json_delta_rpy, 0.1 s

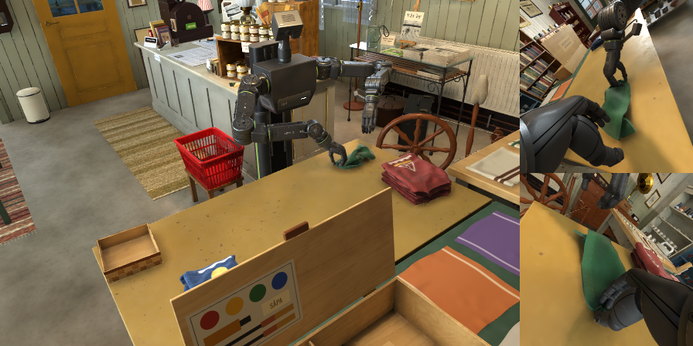R 511 -43 14, 2 3 -100, 61 79 4, 11, tips 13 26 105, 18 50 105, 3 50 105, -11 48 102, -24 51 92. L 463 157 102, 0 0 -100, -63 78 0, 44, tips 13 -11 105, 17 -67 105, 3 -68 105, -10 -69 102, -23 -69 91. Base. Camera 1662 -1037 888, -76 40 -52, 50 86 -8

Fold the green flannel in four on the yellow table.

{"right": {"position": {"x": 1.0, "y": 1.4, "z": 0.0}, "grip": 0.03, "thumb": {"thumb_x": -0.4, "thumb_y": 1.2, "thumb_z": 0.0}, "index": {"index_x": 0.0, "index_y": -1.4, "index_z": -0.1}, "middle": {"middle_x": 0.0, "middle_y": -1.1, "middle_z": 0.0}, "ring": {"ring_x": 0.0, "ring_y": -1.5, "ring_z": 0.0}, "little": {"little_x": -0.1, "little_y": -2.0, "little_z": 0.0}}, "left": {"grip": 0.55}}
